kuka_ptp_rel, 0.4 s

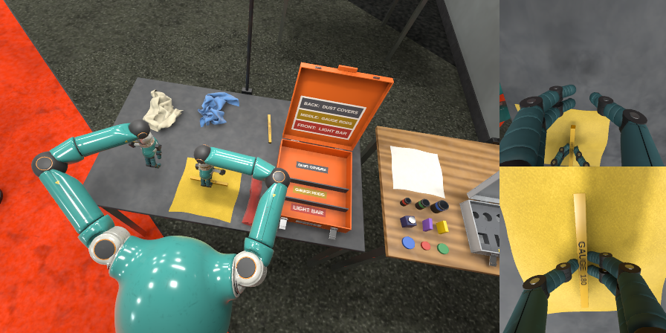R joints 124 42 -75 100 98 -91 -93, 469 7 32, -1 -1 -100, -100 3 1, 10, tips 0 -14 145, 12 13 147, -12 13 147. L joints 147 82 -104 109 -67 84 52, 492 241 103, 0 -1 -100, 100 0 0, 20, tips 0 19 146, 12 -18 146, -12 -18 147. Torso joints 317. Base. Camera 5 -207 1124, 46 3 -89, 16 -99 5

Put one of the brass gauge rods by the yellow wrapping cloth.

R: PTP_REL {A1 0.35, A2 0.02, A3 -1.05, A4 0.10, A5 0.19, A6 0.96, A7 0.02}
R: GRIP(0.0)
L: PTP_REL {A1 -0.09, A2 -0.02, A3 -0.04, A4 0.03, A5 -0.04, A6 -0.10, A7 0.01}
L: GRIP(19.8)
